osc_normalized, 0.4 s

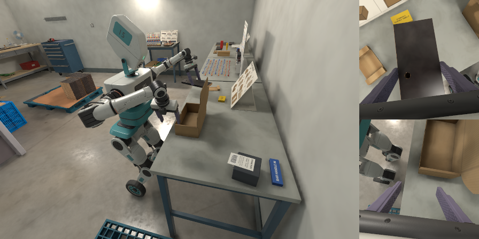R 426 -206 170, -4 38 -92, 100 10 0, 89. L 385 444 146, 36 -10 -93, -27 -96 0, 104. Base. Camera 783 -888 699, -33 76 -57, 93 36 -6

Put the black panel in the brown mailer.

[0.000, 0.000, 0.000, 0.000, 0.000, 0.000, -0.40, -0.130, -0.600, 0.018, 0.005, -0.003, -0.444, -0.48, 0.000, 0.000, 0.000]
